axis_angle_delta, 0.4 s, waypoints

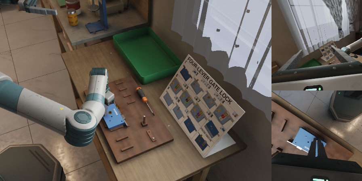R 475 -433 59, 0 0 -100, -4 100 0, 8. L 556 -101 512, 56 -83 -7, -83 -55 -12, 128. Base. Camera -51 -1135 1125, 51 47 -72, 67 -74 0

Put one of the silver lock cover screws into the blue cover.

right position: 0.2 0.0 0.0; rotation: 0.00 0.00 -1.00 62.8; gripper: 0.0
left position: 0.0 0.0 0.0; rotation: 0.21 0.98 -0.04 0.1
base: 0.0 0.0 0.0
